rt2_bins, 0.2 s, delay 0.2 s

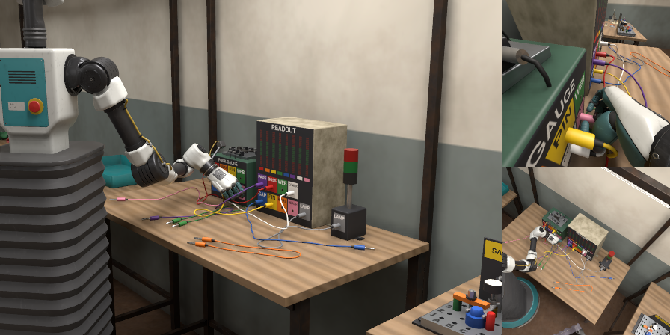R 388 -549 885, 38 -39 -84, -72 -69 0, 9, tips 17 31 106, 17 66 108, 6 43 71, -10 41 63, -21 39 58. Base. Camera -1636 -869 1435, 97 13 -21, 13 -99 0

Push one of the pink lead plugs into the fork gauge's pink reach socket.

0 128 128 128 128 128 128 210 128 127 128 128 128 128 128 128 128 128 128 128 128 128 128 128 128 128
